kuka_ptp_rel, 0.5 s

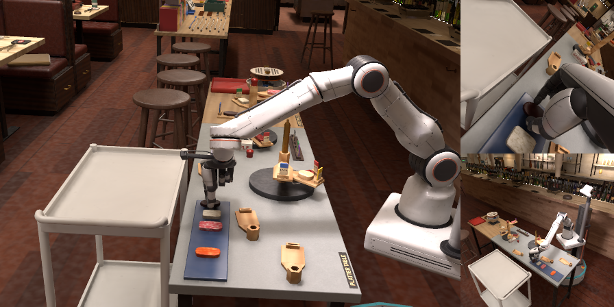R joints -37 39 82 -63 76 87, 656 291 33, -1 0 -100, 64 -77 -1, 17, tips 21 40 176, 22 95 178, 9 62 95, -14 58 85, -30 58 77. Torso joints 413. Base. Camera -89 1497 789, 45 -80 -39, -86 -51 5

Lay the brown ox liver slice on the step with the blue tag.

PTP_REL {A1 0.53, A2 -4.73, A3 2.11, A4 -0.42, A5 11.64, A6 3.19}
GRIP(2.1)
SET_middle({middle_x 0.1, middle_y 0.5, middle_z -1.5})
SET_ring({ring_x -0.3, ring_y 1.4, ring_z -2.3})
SET_little({little_x -0.3, little_y 0.6, little_z -1.0})
